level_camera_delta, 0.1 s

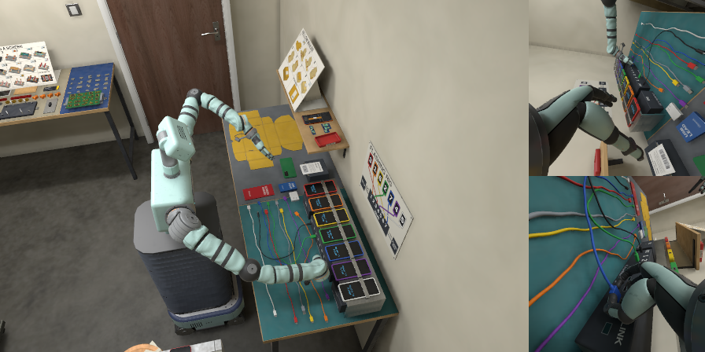R 211 1599 861, 42 90 9, -25 2 97, 4, tips 17 29 90, 18 53 92, 5 37 53. L -27 1359 1370, 59 81 8, -36 17 92, 81, tips 13 10 103, 18 -89 104, 3 -90 105. Base. Camera 1635, -3 75 67, 100 3 0

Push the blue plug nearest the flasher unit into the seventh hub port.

R504500503499499499496t501516491i500485491m500500500 L501501500 B500500500
